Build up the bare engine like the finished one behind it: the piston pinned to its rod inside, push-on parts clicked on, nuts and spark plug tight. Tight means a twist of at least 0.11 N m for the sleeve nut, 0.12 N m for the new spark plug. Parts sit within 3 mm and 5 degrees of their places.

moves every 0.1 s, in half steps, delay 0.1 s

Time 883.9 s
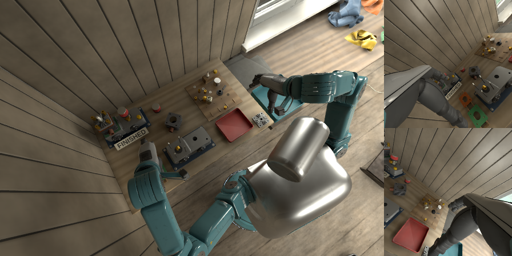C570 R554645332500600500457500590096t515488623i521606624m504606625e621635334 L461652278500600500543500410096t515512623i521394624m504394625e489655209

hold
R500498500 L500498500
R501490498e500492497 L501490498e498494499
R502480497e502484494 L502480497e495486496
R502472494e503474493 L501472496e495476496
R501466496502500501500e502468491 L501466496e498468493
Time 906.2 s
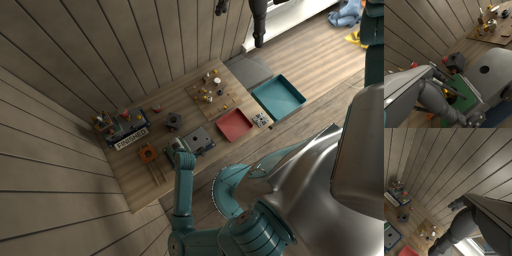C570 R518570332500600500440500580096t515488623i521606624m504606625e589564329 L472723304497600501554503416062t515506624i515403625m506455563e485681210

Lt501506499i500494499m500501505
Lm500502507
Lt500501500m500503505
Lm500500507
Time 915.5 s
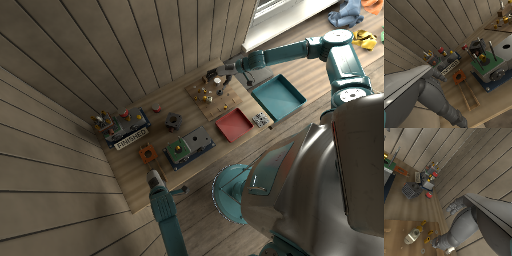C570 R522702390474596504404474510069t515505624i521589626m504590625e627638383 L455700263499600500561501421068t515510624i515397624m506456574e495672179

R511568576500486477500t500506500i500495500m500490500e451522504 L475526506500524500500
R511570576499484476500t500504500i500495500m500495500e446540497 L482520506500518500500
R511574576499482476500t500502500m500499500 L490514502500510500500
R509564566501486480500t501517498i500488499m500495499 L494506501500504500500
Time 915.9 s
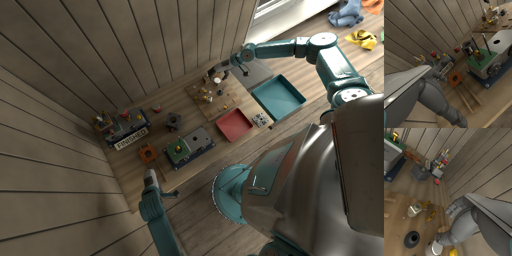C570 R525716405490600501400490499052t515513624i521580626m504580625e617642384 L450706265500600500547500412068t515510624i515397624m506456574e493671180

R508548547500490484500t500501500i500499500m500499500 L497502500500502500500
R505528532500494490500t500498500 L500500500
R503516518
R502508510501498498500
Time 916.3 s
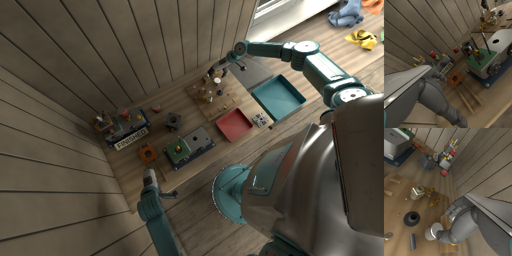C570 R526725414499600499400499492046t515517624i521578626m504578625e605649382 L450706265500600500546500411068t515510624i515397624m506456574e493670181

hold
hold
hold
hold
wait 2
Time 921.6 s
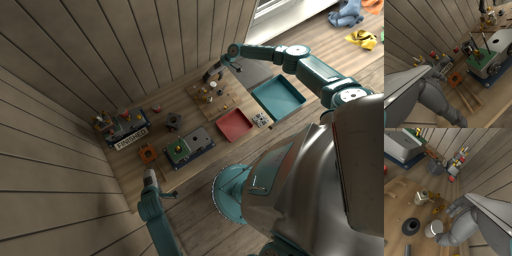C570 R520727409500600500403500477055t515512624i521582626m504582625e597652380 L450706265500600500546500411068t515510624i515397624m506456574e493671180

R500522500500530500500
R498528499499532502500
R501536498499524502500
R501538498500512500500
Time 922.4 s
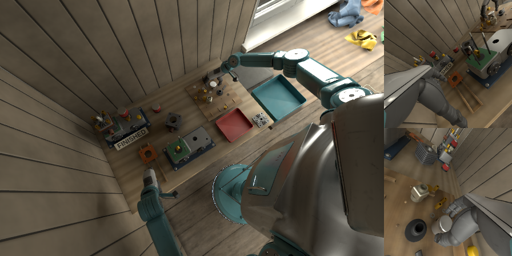C570 R520737408500600500400500500055t515512624i521582626m504582625e598656378 L450706265500600500546500411068t515510624i515397624m506456574e493671180

R500500500
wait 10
Rt500502500m500499500
Rt500506500i500495500m500495500
hold
Rt500505500i500495500m500495500
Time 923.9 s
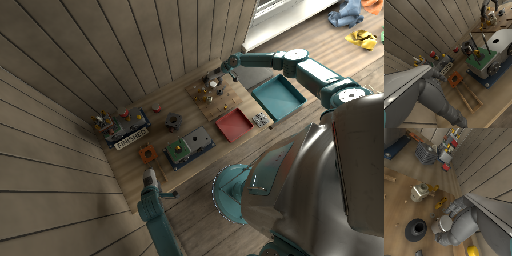C570 R520737408500600500400500500052t515513624i521581626m504581625e598656378 L450706265500600500546500411068t515510624i515397624m506456574e493671180

Rt500504500i500495500m500495500
Rt500503500i500495500m500495500
Rt500503500i500494500m500495500
Rt500504500i500494500m500495500
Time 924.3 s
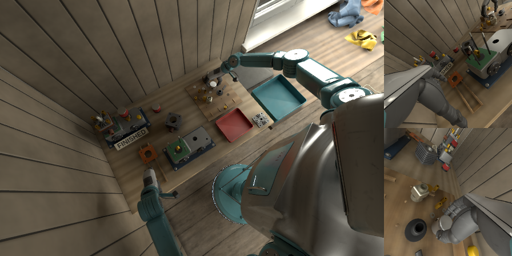C570 R520737408500600500400500500039t515519624i521574626m504573625e598656378 L450706265500600500546500411068t515510624i515397624m506456574e493671180

Ri500494500m500495500
Rt500499500i500498500m500499500
Rt500507499i500495499m500498499
Rt501516496i500491497m500496498
Rt502521495i499488496m500495498
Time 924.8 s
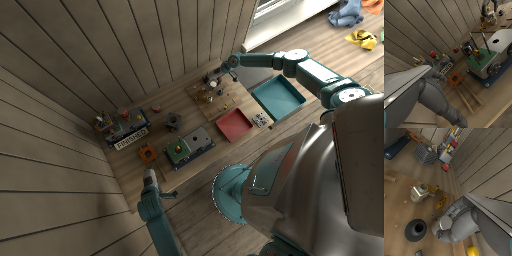C570 R520737408500600500400500500034t515520624i521569626m504570625e598656378 L450706265500600500546500411068t515510624i515397624m506456574e493671180

R500490500m500495498e502486507
R500474500t501520495i499486496m500493498
R493450489500498500500i500486497
R487428469500494500500
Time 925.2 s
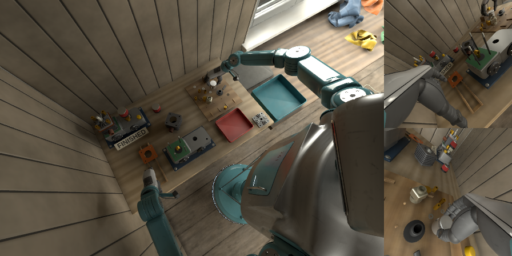C570 R520734408500600500400500500032t515522624i521569625m504570625e599654380 L450706265500600500546500411068t515510624i515397624m506456574e493671180

R473422440500488500500
R462432413500482500500
R453444396500478500500
R449448390500476500500e473474504
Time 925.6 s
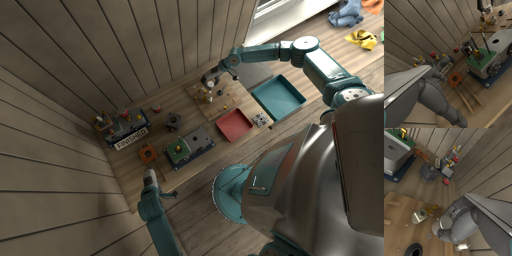C570 R514719394500600501400500490032t515522624i522569626m504570625e602645383 L450706265500600500546500411068t515510624i515397624m506456574e493671180

R449448388497476500500
R449448388497476500500
R449448388500476500500
R449448390500476500500
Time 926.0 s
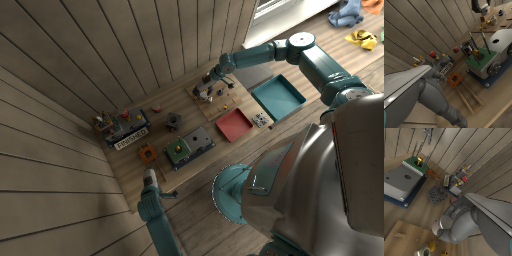C570 R503709371500600500404500473032t515522624i522569626m504570625e596641383 L450706265500600500546500411068t515510624i515397624m506456574e493671180

R451448389500478500500e439482487
R451448389500478500500e433480482
R451448389497476500500e428482475
R449448388497476500500e425484468
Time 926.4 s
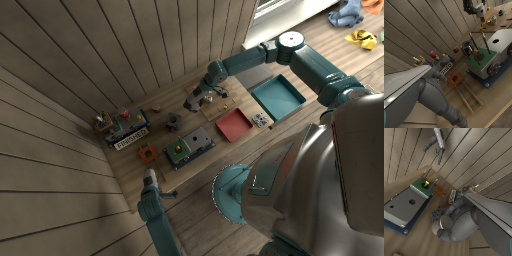C570 R493698348500600501409501458032t515522624i522569626m504570625e583638381 L450706265500600500546500411068t515510624i515397624m506456574e493671180

R449448390500476500500e422482460
R449448390500476500500e419478453
R449454390499478502500t503520495
R451462392499478502500
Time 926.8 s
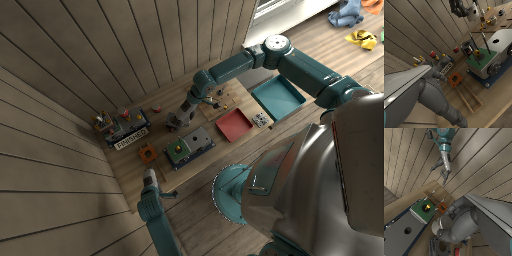C570 R482687325500600500418500443032t515522624i522569626m504570625e567634373 L450706265500600500546500411068t515510624i515397624m506456574e493670181

R456490401500480500500
R463528419500484500500
R475558444499488502500
R487574472
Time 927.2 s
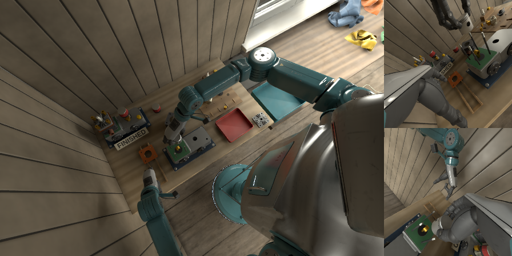C570 R473688305501600500427500432032t516522624i522569626m504569625e552634360 L450706265500600500546500411068t515510624i515397624m506456574e493671181

R496570489
R500556497e500524490
R500534500
R500520500
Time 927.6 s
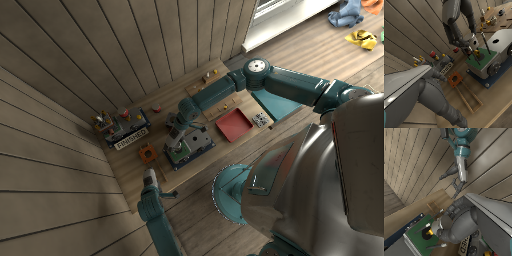C570 R472701303500600500428500431032t516522624i522569626m504569625e551642355 L450706265500600500546500411068t515510624i515397624m506456574e493671181

R500510500
hold
hold
R500498500501498498500
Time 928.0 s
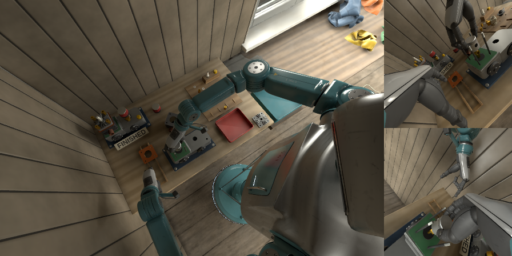C570 R472703303500600500428500431032t516522624i522569626m504569625e551643354 L450706265500600500546500411068t515510624i515397624m506456574e493670180

hold
R500498500500500500500
hold
hold
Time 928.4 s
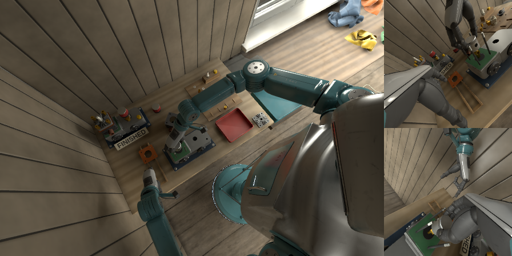C570 R472703303500600500428500430032t516522624i522569626m504569625e550643354 L450706265500600500546500411068t515510624i515397624m506456574e493670180

hold
hold
hold
hold
Rt501520495
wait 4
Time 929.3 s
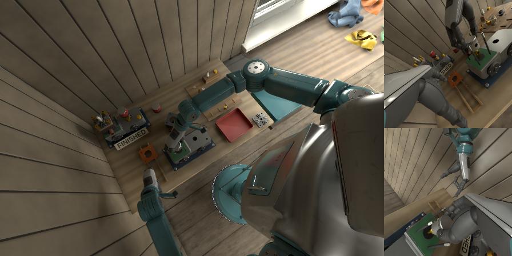C570 R472703303500600500428500431032t516522624i522569626m504569625e551643354 L450706265500600500546500411068t515510624i515397624m506456574e493670180

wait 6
R500500500
R500502500
R500504500
R500506500
R502508501
R502508501
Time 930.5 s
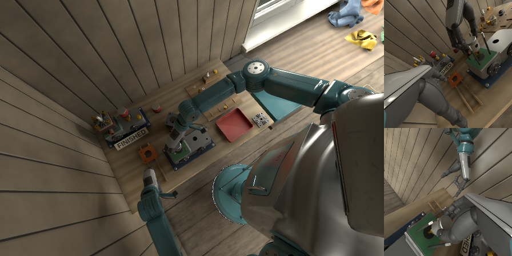C570 R472704303500600500428500431032t516522624i522569626m504569625e551644354 L450706265500600500546500411068t515510624i515397624m506456574e493670180

R500510503
R499510502499500502500
R500510500
R500510500
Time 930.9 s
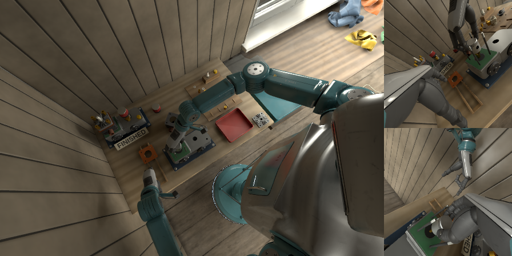C570 R472706303500600499428499431032t515522624i522569626m504569625e551645354 L450706265500600500546500411068t515510624i515397624m506456574e493670180

R500510500
R500510500
R500510500
R500510500
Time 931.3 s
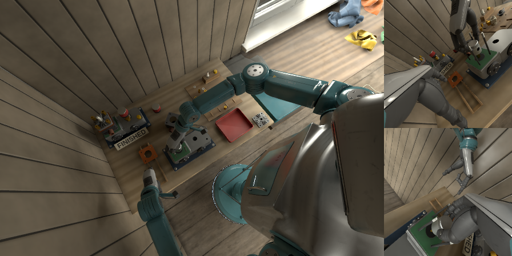C570 R472708303500600499428499431032t516522624i522569626m504569625e551646353 L450706265500600500546500411068t515510624i515397624m506456574e493670180

R500510500
R500510500
R500510500
R500510500
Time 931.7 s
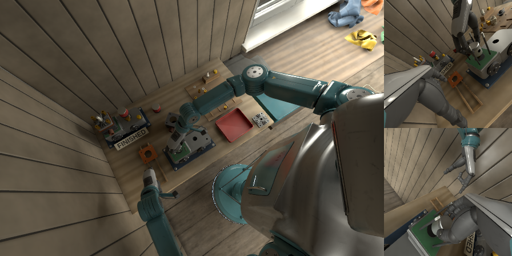C570 R472711303500600499428499431032t516522624i522569626m504569625e551648353 L450706265500600500546500411068t515510624i515397624m506456574e493670180

R500512500
R500512500
R500510500
R500508500
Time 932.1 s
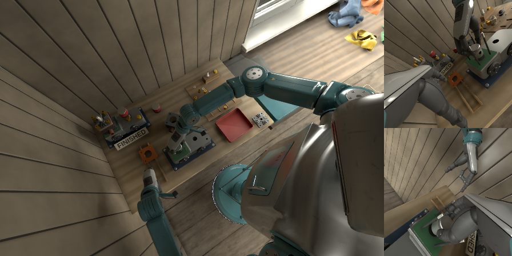C570 R472713303500600499428499431032t516522624i522569626m504569625e551649352 L450706265500600500546500411068t515510624i515397624m506456574e493670180

R500508500
R500508500
R500506500i498486496m501494499
R500504500
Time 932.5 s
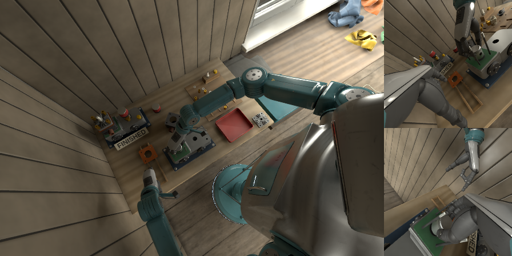C570 R472714303499600499428499431032t516522624i522569626m504569625e551650351 L450706265500600500546500411068t515510624i515397624m506456574e493670180

hold
R500500500
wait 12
Rt500512498i500492498m500496499
Rt500502500i500499500m500499500
Rt500499500i500501500m500501500
Rt500499500i500501500m500502500
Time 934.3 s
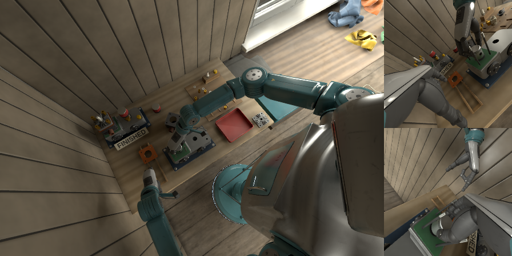C570 R472714303499600499428499431035t515520624i521570626m504570626e551650351 L450706265500600500546500411068t515510624i515397624m506456574e493670180

Rt500498500i500502500m500502500
Rt500498500i500502500m500503500
Rt500493500i500509500m500508500
Ri500509500m500508500
Rt500496500
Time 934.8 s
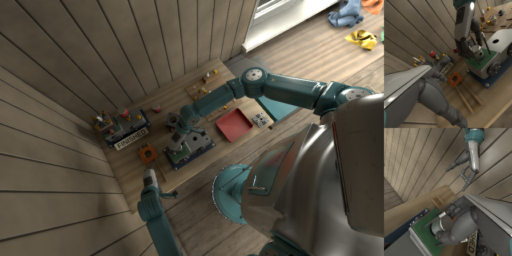C570 R472714303500600499428499431046t515516624i521576626m504576626e551650351 L450706265500600500546500411068t515510624i515397624m506456574e493670180

Ri500502500
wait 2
R500496500
R500484500
R500468500
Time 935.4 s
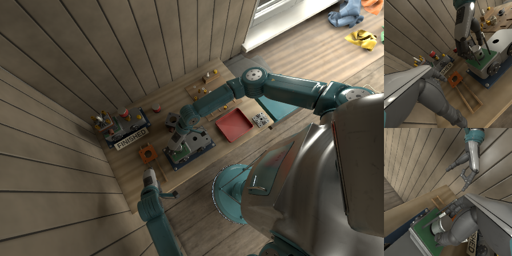C570 R472714303500600499428499431052t515513624i521580626m504580626e551650351 L450706265500600500546500411068t515510624i515397624m506456574e493670180

R500446500
R500432500
R499428502
R500438500
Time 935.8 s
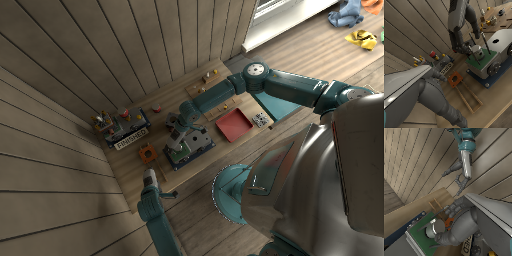C570 R472704303499600499428499431052t515513624i521580626m504580626e551645354 L450706265500600500546500411068t515510624i515397624m506456574e493670180

R500454500
R500470500
R500484500
R500492500
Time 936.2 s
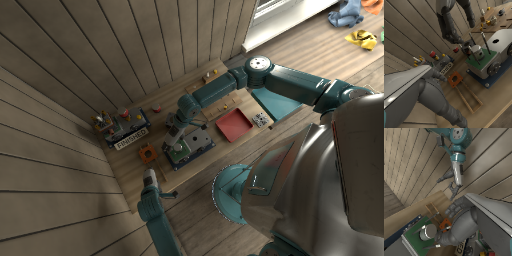C570 R472694303499600499428499431052t515513624i521580626m504580626e551640356 L450706265500600500546500411068t515510624i515397624m506456574e493670180

R500496500
hold
hold
hold
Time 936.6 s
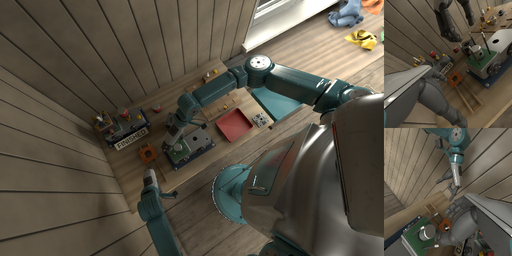C570 R472693303499600499428499431052t515513624i521580626m504580626e551640356 L450706265500600500546500411068t515510624i515397624m506456574e493670180

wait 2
Rt500499500i500502500m500498499
Rt500493501i499509501m500485492
Rt500483501i497518500m501473477
Rt500478499i495521498m502468462
Rt500482497i496516497m502479459
hold
